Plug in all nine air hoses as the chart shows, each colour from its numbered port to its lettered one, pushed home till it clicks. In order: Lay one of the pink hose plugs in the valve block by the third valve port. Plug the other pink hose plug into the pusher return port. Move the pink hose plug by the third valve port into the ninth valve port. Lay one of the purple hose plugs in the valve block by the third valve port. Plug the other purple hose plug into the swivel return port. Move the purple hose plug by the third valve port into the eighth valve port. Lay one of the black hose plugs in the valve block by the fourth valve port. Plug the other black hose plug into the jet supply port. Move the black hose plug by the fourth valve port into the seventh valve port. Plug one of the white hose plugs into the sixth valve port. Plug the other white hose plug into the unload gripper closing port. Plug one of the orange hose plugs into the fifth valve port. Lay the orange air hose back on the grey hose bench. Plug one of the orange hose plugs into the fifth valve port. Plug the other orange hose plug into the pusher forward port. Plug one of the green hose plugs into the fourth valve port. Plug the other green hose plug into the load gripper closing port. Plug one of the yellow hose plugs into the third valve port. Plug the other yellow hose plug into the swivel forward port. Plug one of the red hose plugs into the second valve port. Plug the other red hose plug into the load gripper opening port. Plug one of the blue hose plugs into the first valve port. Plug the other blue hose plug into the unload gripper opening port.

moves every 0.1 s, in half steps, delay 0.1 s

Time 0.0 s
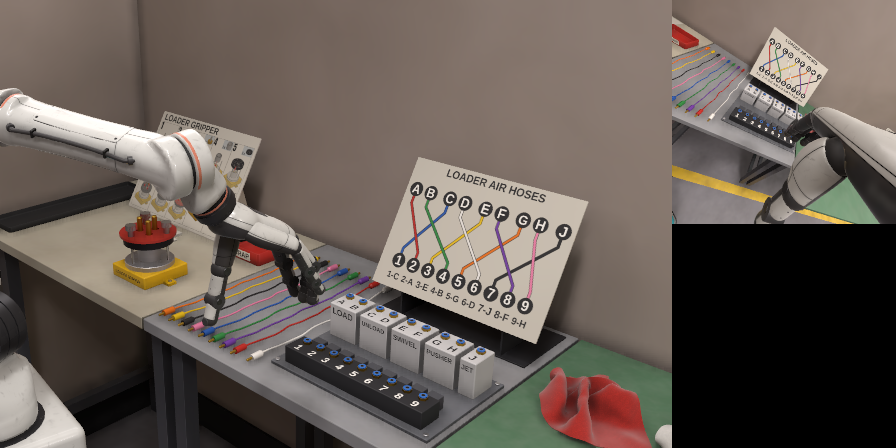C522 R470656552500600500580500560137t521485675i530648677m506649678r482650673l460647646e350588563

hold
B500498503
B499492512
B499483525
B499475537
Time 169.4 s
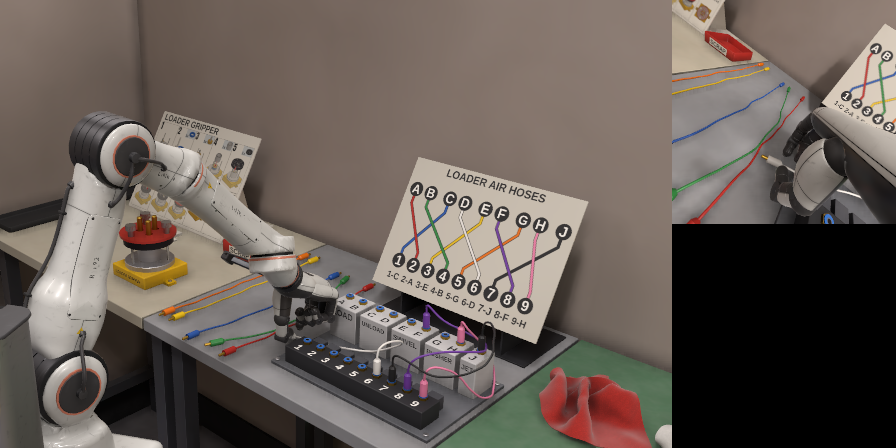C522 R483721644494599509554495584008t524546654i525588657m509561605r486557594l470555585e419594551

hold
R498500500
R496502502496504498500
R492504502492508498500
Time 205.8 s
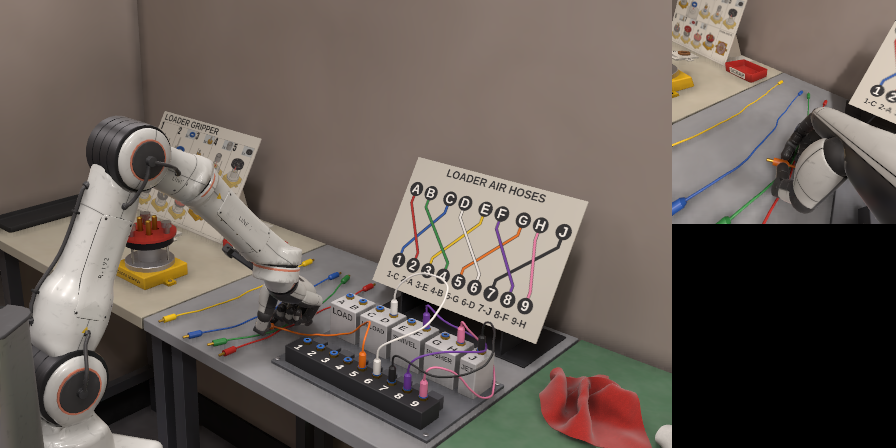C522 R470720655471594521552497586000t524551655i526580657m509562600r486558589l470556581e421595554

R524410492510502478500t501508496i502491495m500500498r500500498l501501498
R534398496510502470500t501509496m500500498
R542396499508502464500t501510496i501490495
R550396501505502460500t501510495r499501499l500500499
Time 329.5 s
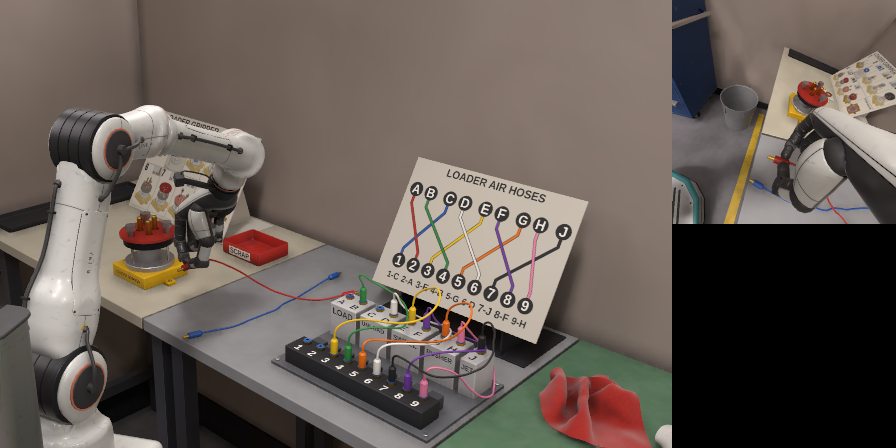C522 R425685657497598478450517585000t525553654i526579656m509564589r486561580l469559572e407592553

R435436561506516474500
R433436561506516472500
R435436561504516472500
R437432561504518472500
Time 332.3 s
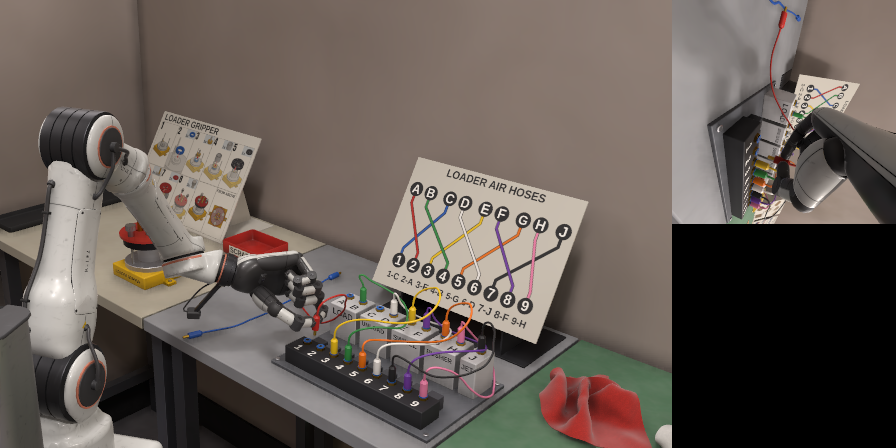C522 R498700615575539447558500582000t525553654i526579656m509564589r486561580l469559572e408593557

R504506494500498500500
hold
hold
hold
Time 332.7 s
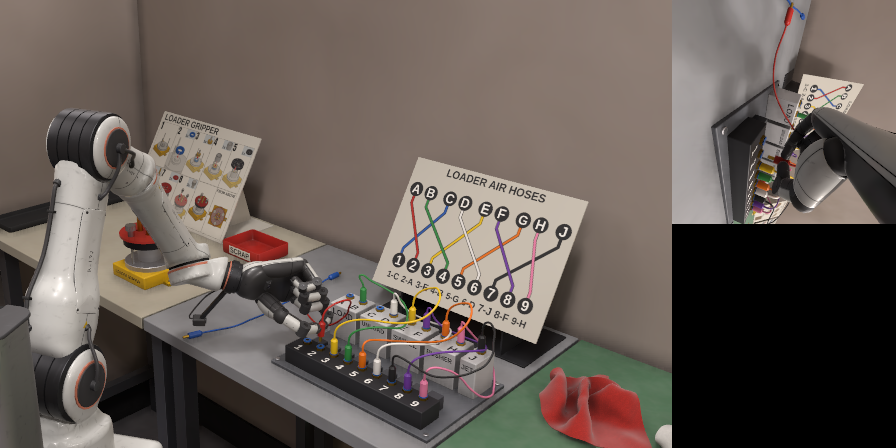C522 R499701615576539448557500582000t525553654i526579656m509564589r486561580l469559572e408594557

hold
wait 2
R502502498
R502506498
R502508500
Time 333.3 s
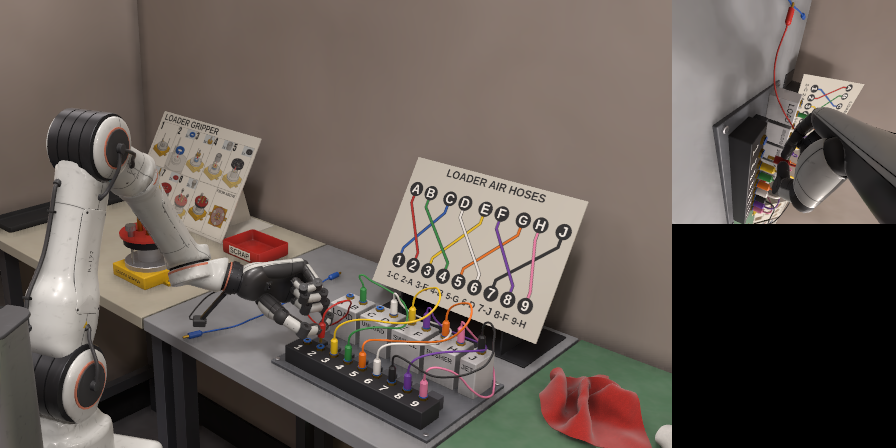C522 R499702615575539447557500582000t525553654i526579656m509564589r486561580l469559572e409594557

R500508500
R500510498
R498512498
R498510498
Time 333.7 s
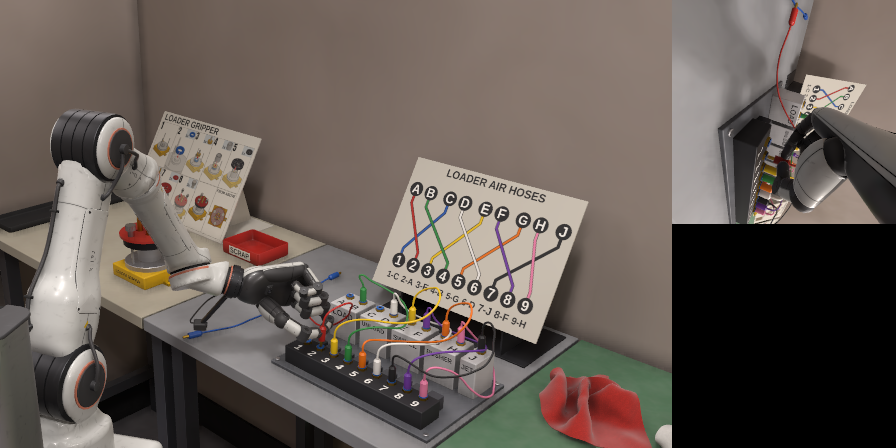C522 R499704615576539447557500582000t525553654i526579656m509564589r486561580l469559572e409595559

hold
hold
R500502498
R498504496506500496500
R496506492512500492500
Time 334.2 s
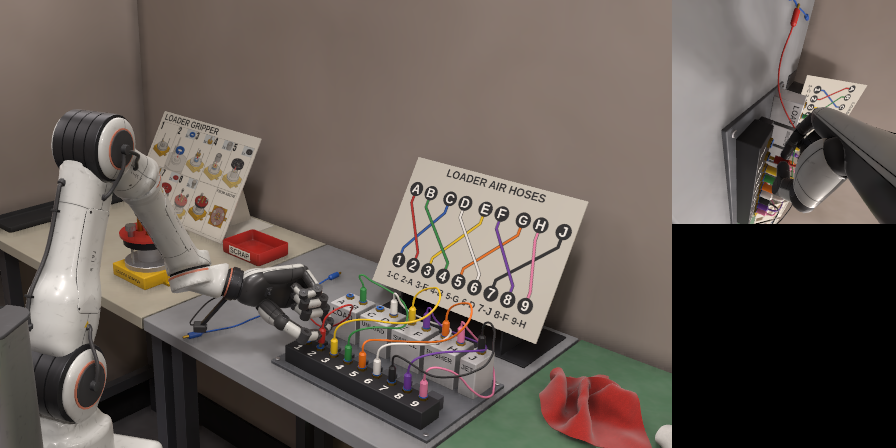C522 R499705615576539448557498582000t525553654i526579656m509564589r486561580l469559572e409595560

R496508492512500492500
R498512494
R500514494
R500516494
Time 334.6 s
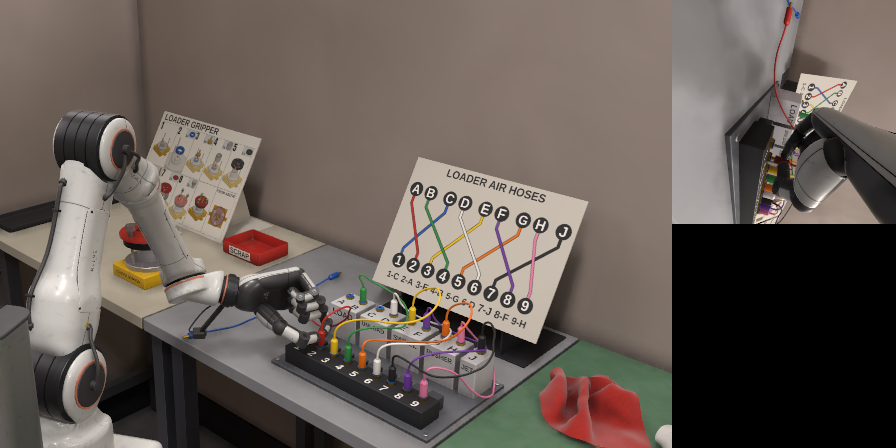C522 R499706615578539451557491582000t524553654i526580656m509564589r486561580l469559572e410595561

R500520494
R500522494
R500524492
R500518492
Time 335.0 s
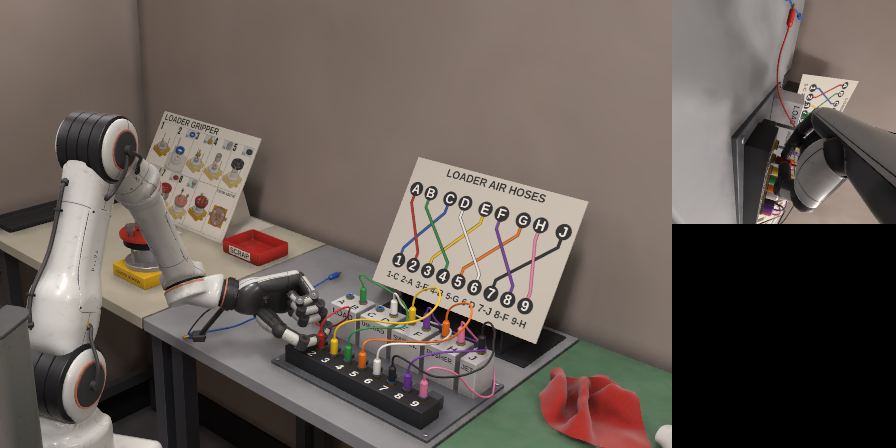C522 R498708615578540451557491582000t522554653i526580656m509564589r486561580l469559572e410596563

hold
hold
R500508494t504516492i503483490
R502500496t501505498i501494498
R502498498t500499500i501500500
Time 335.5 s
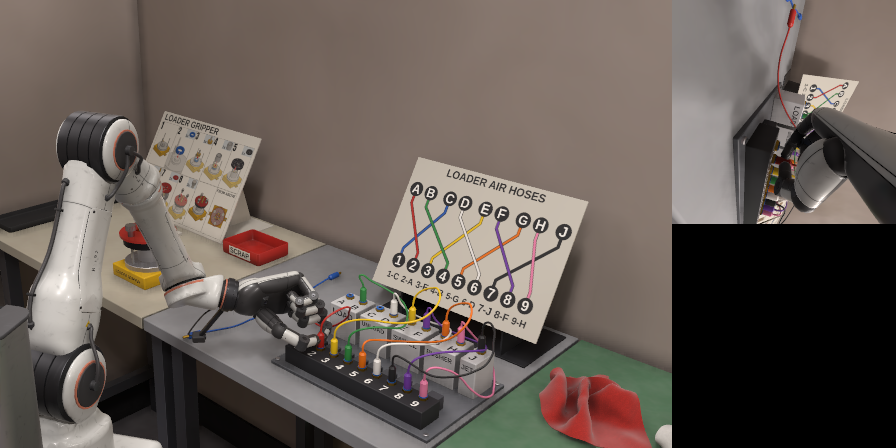C522 R498708615577540451557491582000t522553653i526580657m509564589r486561580l469559572e410596562

R500494498t500499500i500501500
R486478508t500498500i500502500
R472458522504502502500t500498500i500502500
R469454546514504512500t500494500i499506499m500499503r500499502l500499502
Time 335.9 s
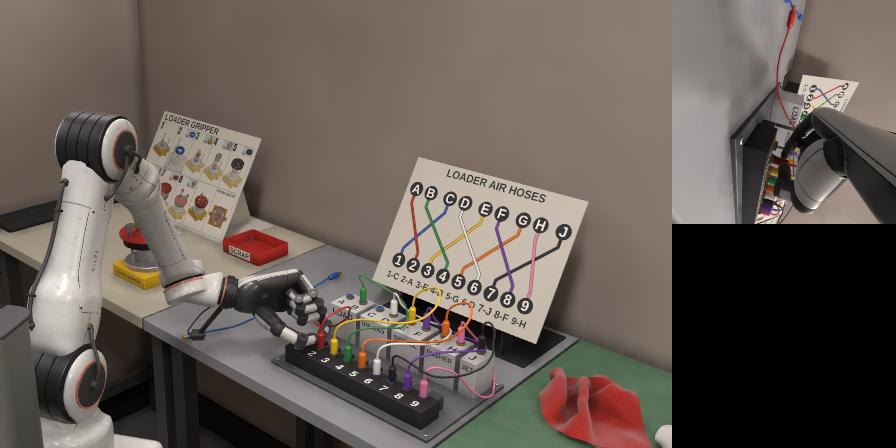C522 R496704616577540450557491582001t522551654i526582657m509564589r486561580l469559572e408595560

R475460568524508524500t501496501i499505500m500498509r500496505l500498505
R483472580530510530500t502497501m500497511r500497509l501496506
R489484580534510532500m499499510r500500506l501498507
R493490576536510536500m499500507r500500504
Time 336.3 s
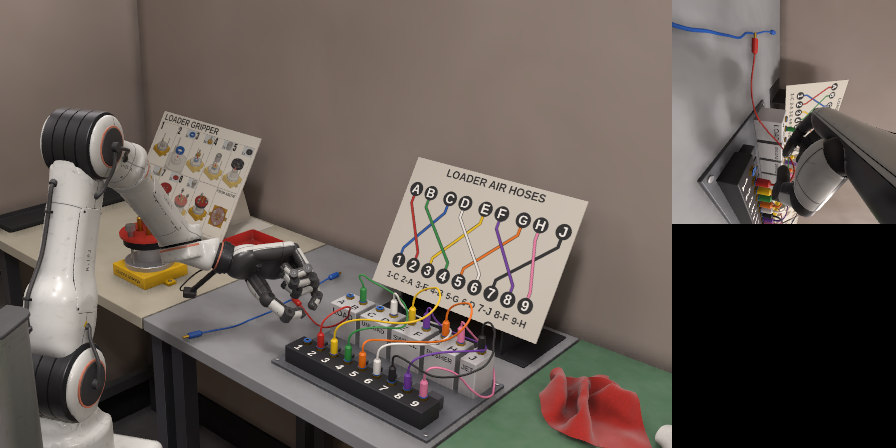C522 R491699632566561455564487576007t523546655i525587657m509561599r486558587l469556578e406594558

R497490570538510536500t501499500m500500503r500500503l500501504
R497490568540510535500m500500503r500500503l501500502
R497492564540512535500r500500503l501500502
R497492562540512533500r500500503l501500502
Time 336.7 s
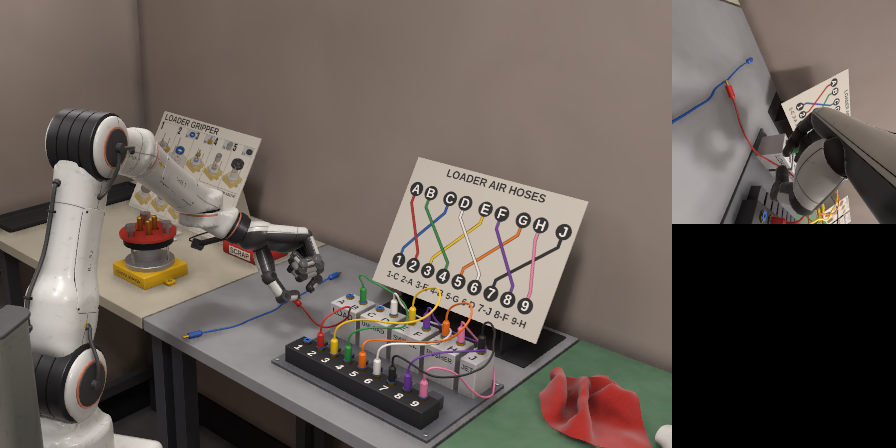C522 R488699648543585471574486566008t524546655i525588657m509561604r486558591l469556583e409594558

R499494562540510533500r500499502l500499502
R499498560538510534500
R499502560538510534500
R499508562540510533500
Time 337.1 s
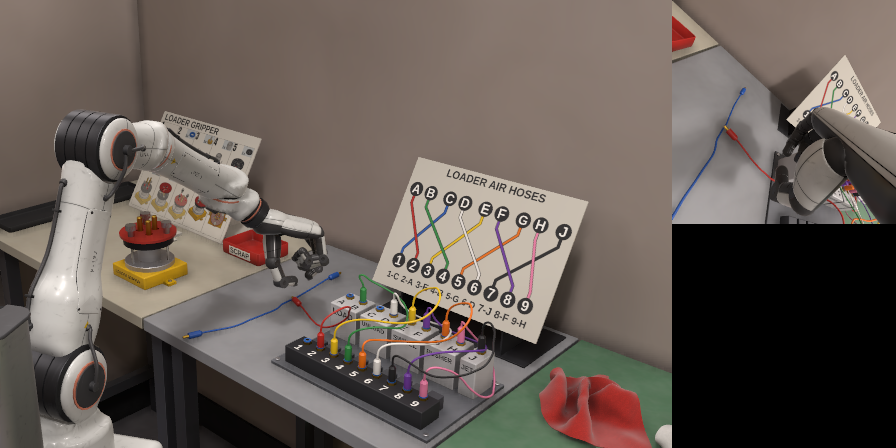C522 R486699664518598494582489556008t524546655i525588657m509561605r486557593l469555585e412595560

R499518562538510534500
R499536556536512534500
R499556548534512532500
R500568530530508524500
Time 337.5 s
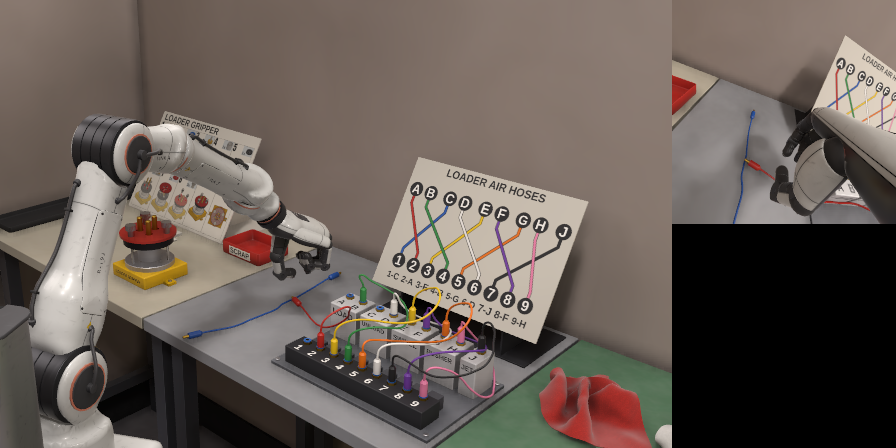C522 R484705679494598520588496547008t524546655i525588657m509561605r486557593l469555585e418599566

R502572514522506516500
R502562502512504510500
R500548498506502504500
R500526496
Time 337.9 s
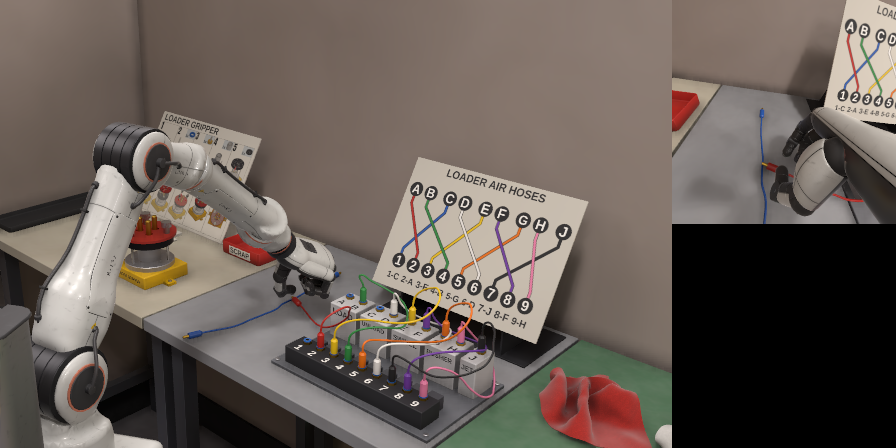C522 R484719684484593532590501543008t524546655i525588657m509561605r486557593l469555585e423603571

R500510496
hold
hold
hold
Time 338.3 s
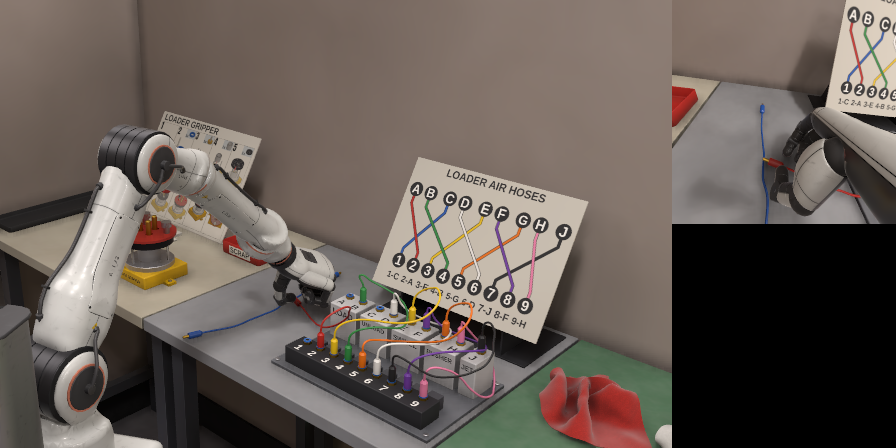C522 R484721683484593533590500543008t524546655i525588657m509561605r486557593l469555585e423604571

R496502500
R494504502
R494506504
R496506506500502500500
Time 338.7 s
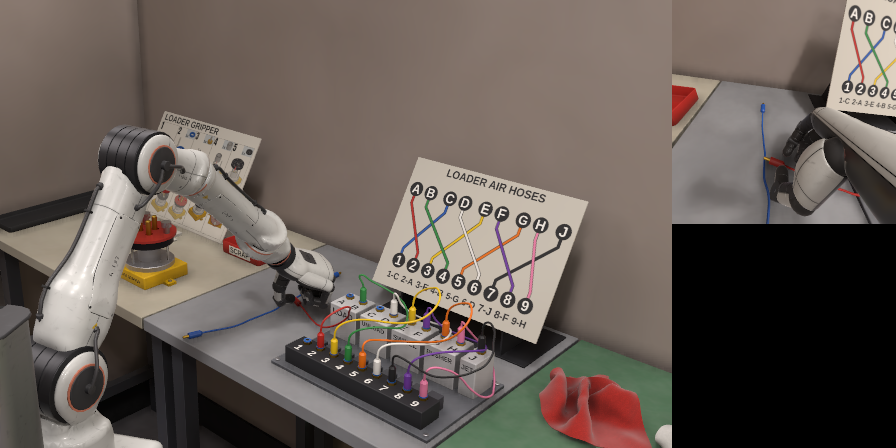C522 R483722684484593533590500543008t524546655i525588657m509561605r486557593l469555585e423604572

R496506504
R496506500
R498506498
R500508498
